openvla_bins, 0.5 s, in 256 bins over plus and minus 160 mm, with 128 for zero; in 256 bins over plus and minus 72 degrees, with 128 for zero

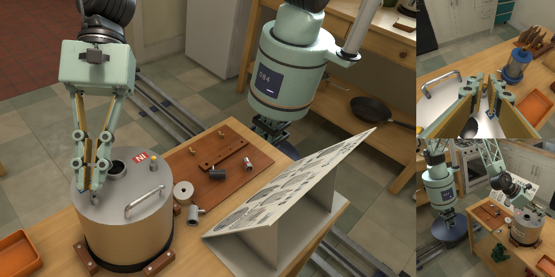R -212 70 550, -4 99 -11, -100 -5 -7, 9. Camera 720, 9 -72 -69

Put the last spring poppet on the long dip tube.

127 134 132 129 126 131 0
